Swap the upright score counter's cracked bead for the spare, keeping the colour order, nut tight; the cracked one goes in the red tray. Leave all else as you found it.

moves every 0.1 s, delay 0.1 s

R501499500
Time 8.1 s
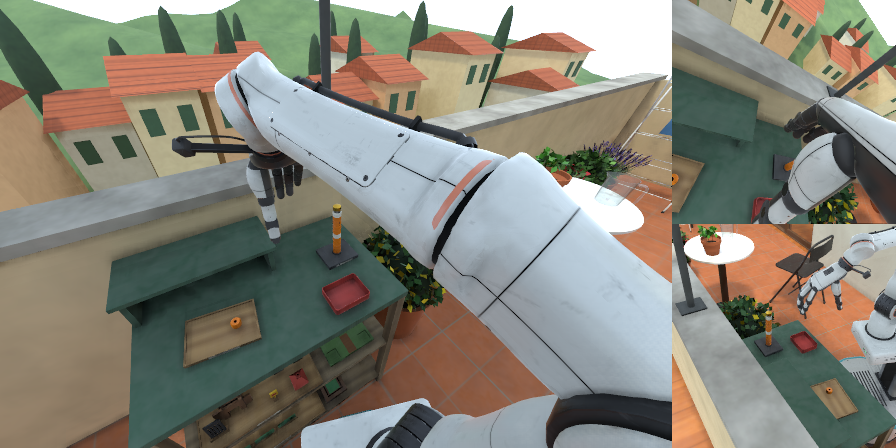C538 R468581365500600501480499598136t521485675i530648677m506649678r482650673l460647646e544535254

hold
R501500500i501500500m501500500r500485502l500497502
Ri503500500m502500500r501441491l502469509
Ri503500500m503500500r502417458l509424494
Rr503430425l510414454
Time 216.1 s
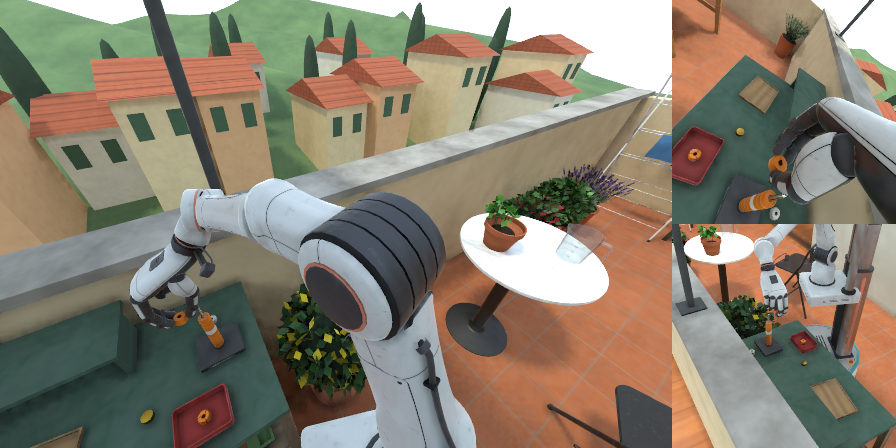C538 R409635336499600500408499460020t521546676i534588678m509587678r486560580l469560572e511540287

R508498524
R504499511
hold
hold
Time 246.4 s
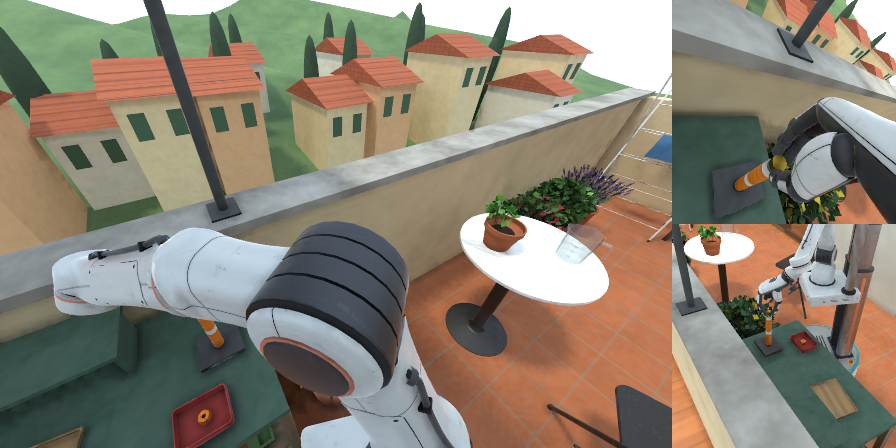C538 R412639344499600500526500596018t521547677i534588678m509585677r486560580l469560572e503541277

R500500500500547498500
R500500500499547499500
R501500500499546499500
R501500501499543499500
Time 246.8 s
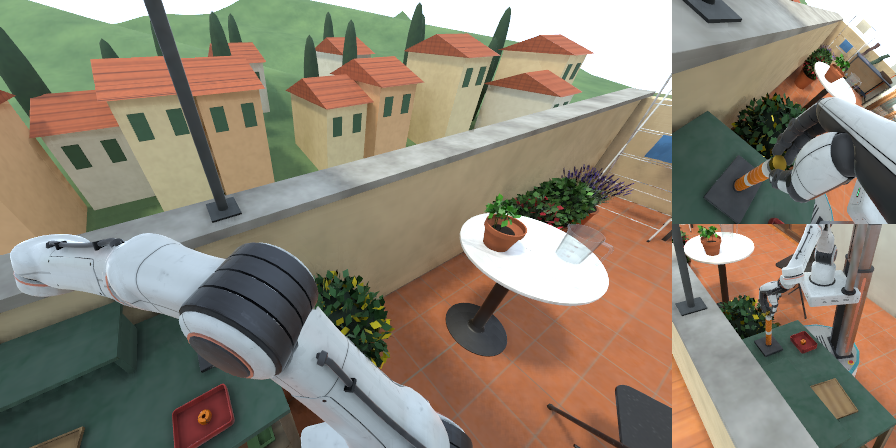C538 R411639344499600500583500556018t521547677i534588678m509585677r486560580l469560572e484553284

R501500501499541499500
R501500501499533499500
R501501500499518500500
hold
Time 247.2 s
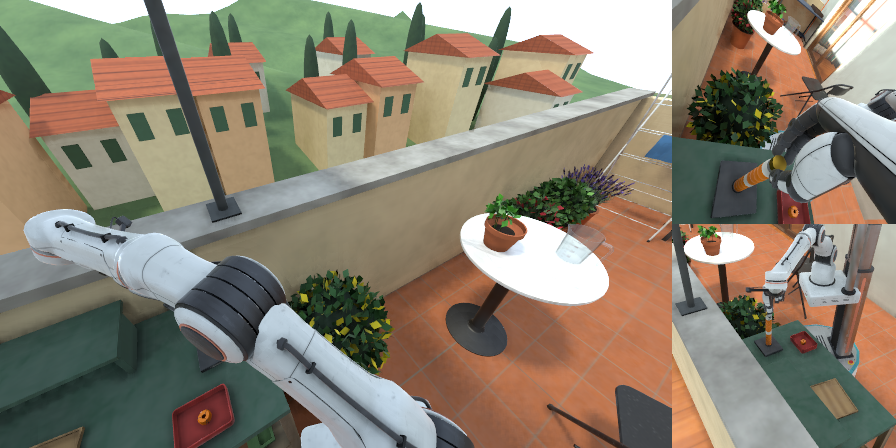C538 R411639344500600500600500506018t521547677i534588678m509585677r486560580l469560572e473567293

hold
R502500500500498500500t501512497m500495498r500501499
R502500500500497500500t500505499i499497499m500498499
Rt500499500i500501500m500501500r500499500
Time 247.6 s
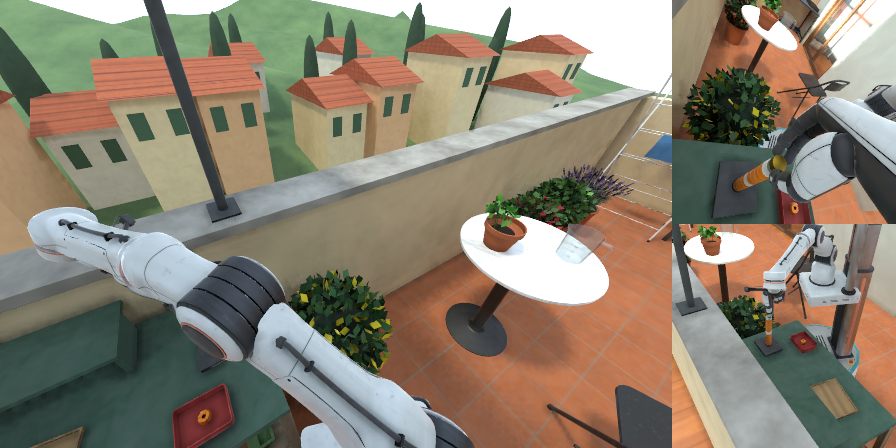C538 R411639344500600500600500506018t521547677i534588678m509585677r486561580l469560572e472568294

Rt500499500r500499500
Rt500499500i500502500m500502500
R502499499500497500500t500498500i500502500m500503500
R502499499500483500500t500496500i500505500m500505500r500500501l500500501
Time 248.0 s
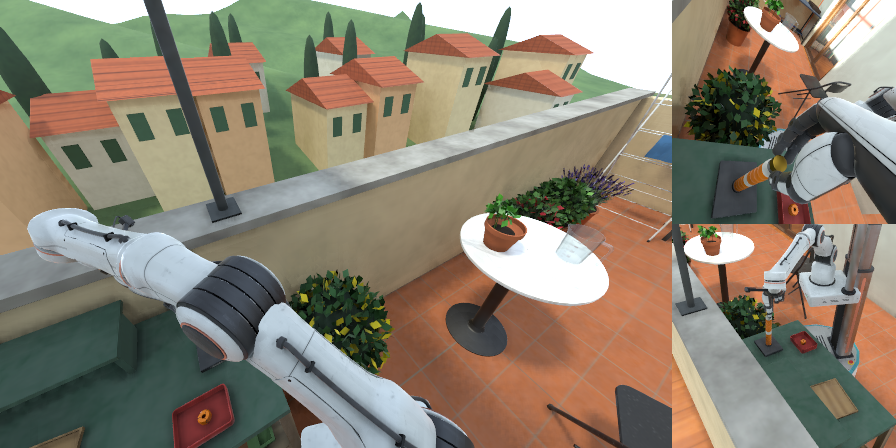C538 R411639344500600500600500508023t521544677i534589678m509587677r486560580l469560572e472568294

R502499499500468500500t501492499i500506500m500508500r500499502l500499502
R502498498500460501500t501494500i500504500r500498509l501497507
R502497498501456501500t501497500r500498506l501498505
R502497498501453501500r500499504l501498507
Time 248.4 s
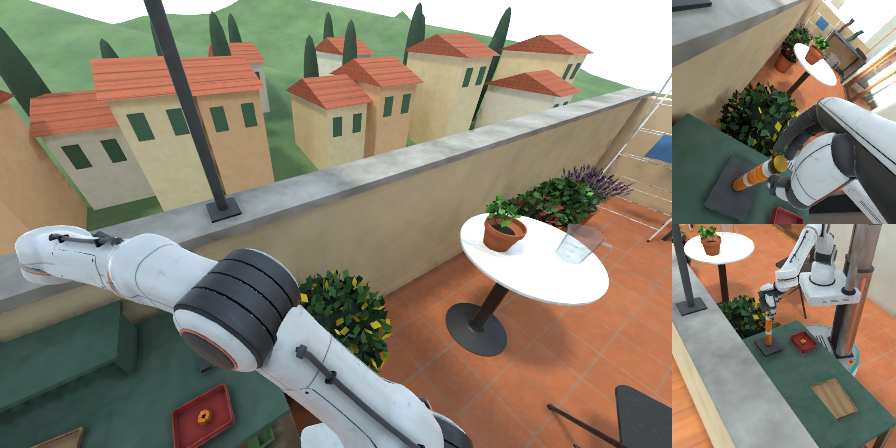C538 R412640344500600499585500553037t521537677i534595678m509595677r486558586l469557577e479558288

R502497498500453501500t500501500r500500503l501499506
R502497499500454501500l501498504
R502497499501453502500r500500503l501500502
R502497499501453502500r500500503l501500501
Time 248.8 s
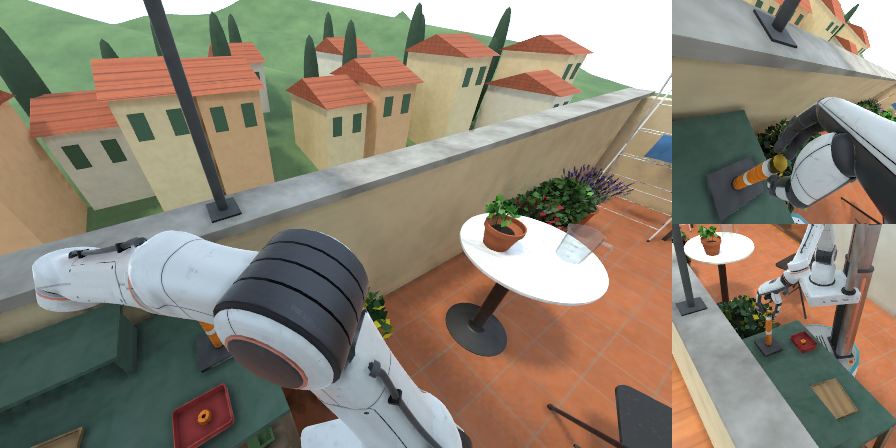C538 R412640344502600499529501596036t521538677i534595678m509595677r486558590l470555583e496544279

R503497500500455502500r500500503
R502498500500459502500r500500503l500500501
R502498500500462502500
R502498500500466502500
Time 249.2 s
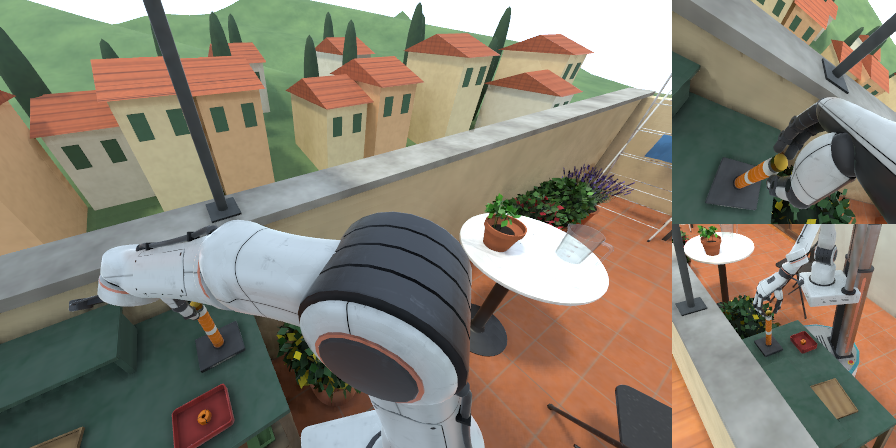C538 R412640344502600499465501594036t521538677i534595678m509595677r486557593l470556585e513537275

R502497501500475502500
R502497501500481502500
R502498501500482502500
R502499501499481502500
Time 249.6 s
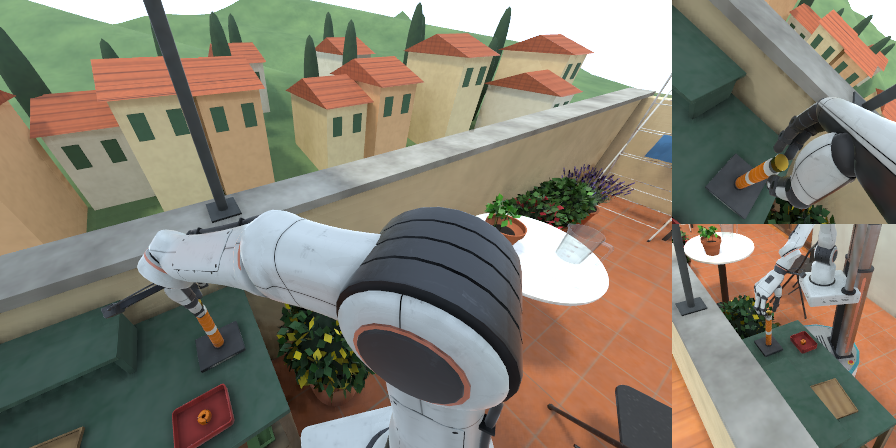C538 R412639344501600500433501574036t521538677i534595678m509595677r486557594l470556585e519536274

R501498501499481501500
R501498502500482501500
R501498501500482501500
R502498501499482501500
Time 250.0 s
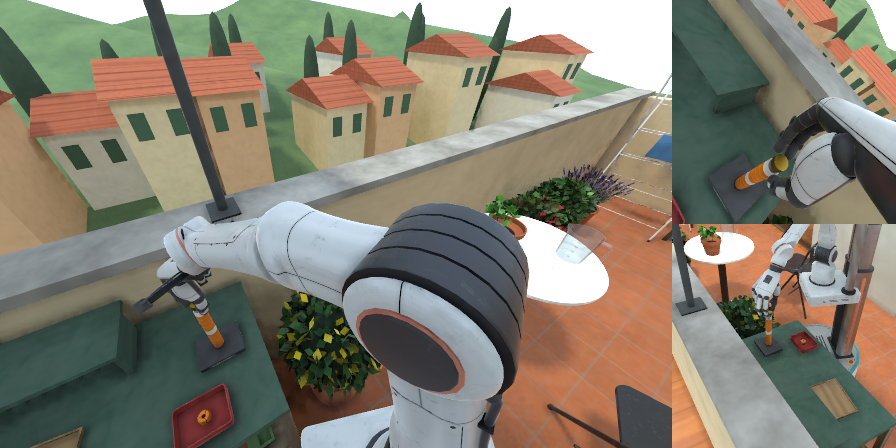C538 R412640344501600501415501552036t521538677i534595678m509595677r486558594l470556585e520535276

R501498501499482501500
R501499501499482501500
R501499500499482501500
R501499500499478501500
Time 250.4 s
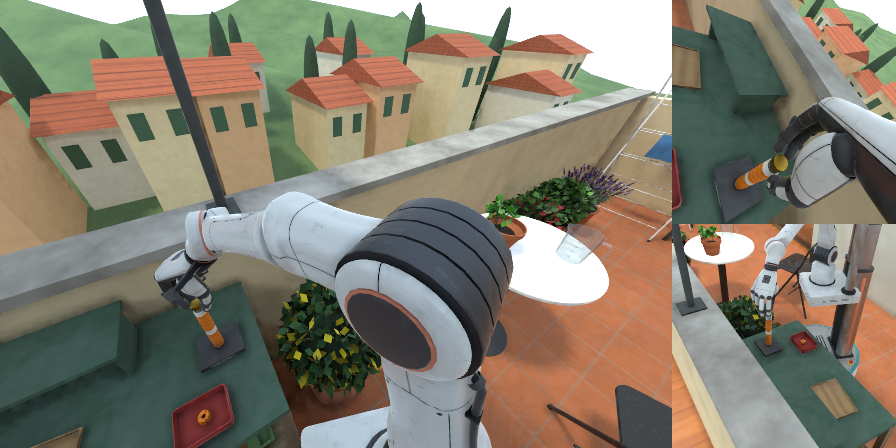C538 R412639344501600501404501527036t521538677i534595678m509595677r486558594l470556585e519536279

R500499501499474501500
R500498501499471501500
R501499501498469501500
R501499501498463500500
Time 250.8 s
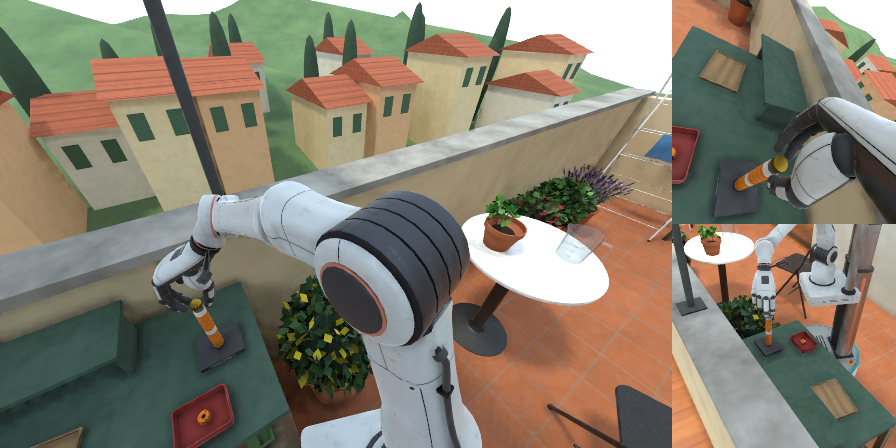C538 R412639344500600501401500487036t521538677i534595678m509595677r486557594l470556585e515538285

R500499501499458500500
R500499500499455500500
R500499500498453499500
R500500500498454499500t500506500i500494500m500496501
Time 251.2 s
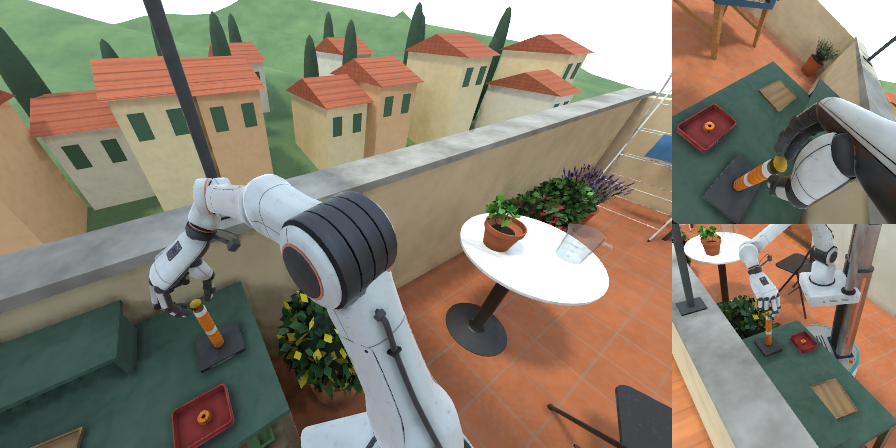C538 R412639345499600502428501431036t521538677i534595678m509595677r486557594l470556585e504546298

R500500500498456499500t500511500i500489500m500490501
R501500499499459498500t500511500i500492500m500488500
R500500499499473498500t500505500i500494500m500494500
R500500499499490498500t500502499i499496499m500499499
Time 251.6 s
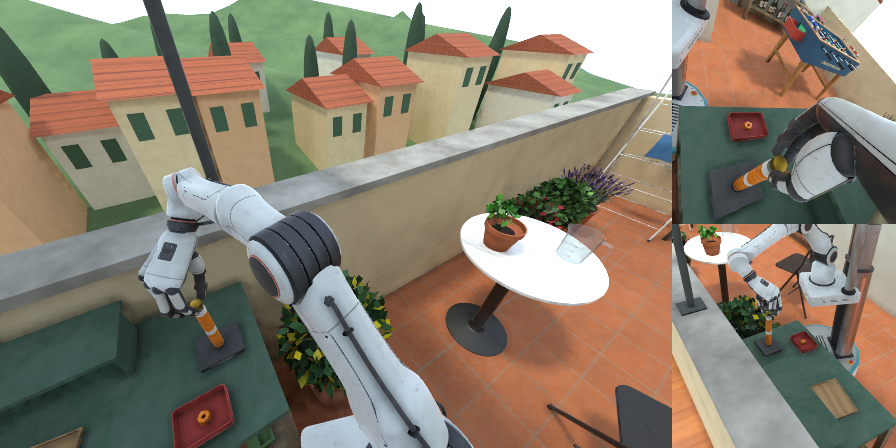C538 R411639345498600501483501401020t522545678i534588679m509586679r486558594l470556585e490560308

Rt500508497i499494498m500498498r500500498l501500498
Rt500514495i498492497m500495497r500500496l501500496
Rt500512496m500496498r500500496
R501498499500501499500t500511497i499494498r500500496l501501496
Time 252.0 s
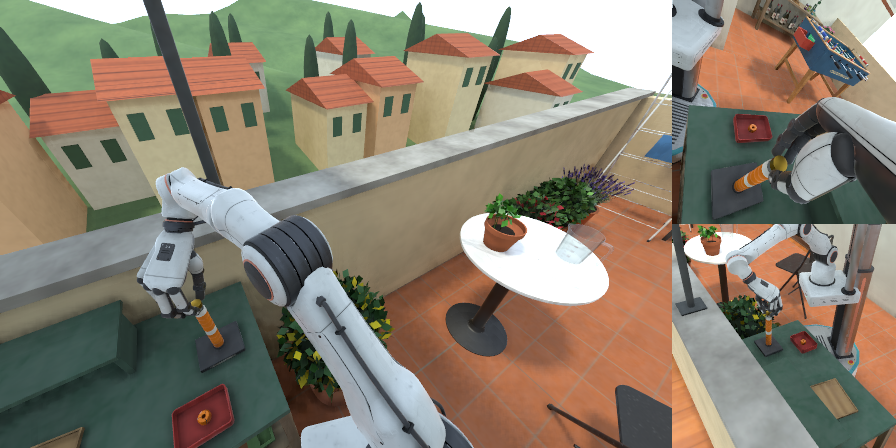C538 R411640345499600500487500401019t522546676i534587678m509586677r486557591l470556582e487563309

R502498499500514499500m500497499r500500496l501501496
R502498500500530500500r500500496
R503498499500540501500t502511497r500501496l500501497
R503498499501546501500t503512497i498493498m500495498r499501496l500501497
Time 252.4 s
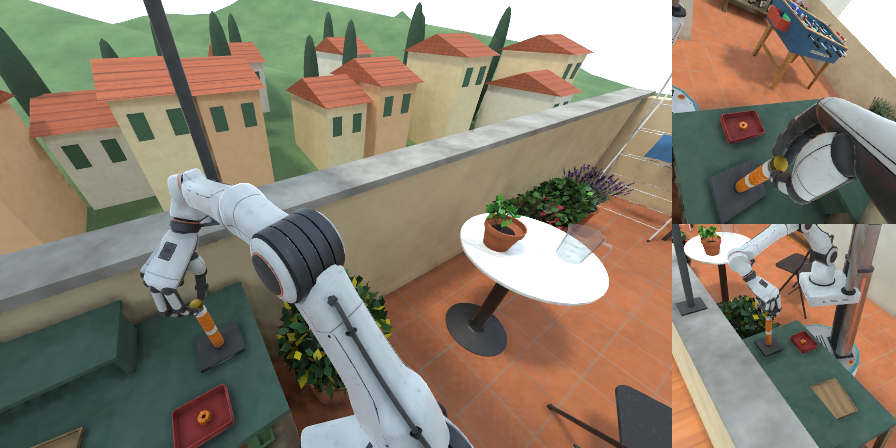C538 R412640345501600500459500409019t520546676i534587678m509586678r486557586l470557578e491559308

R503498499501548501500t503515496i498492498m500494498r499501496l500501497
R503498499501548501500r499501496l500501497
R503498499501546502500t504515496
R503498498502542502500i498491497r500502498l500501498
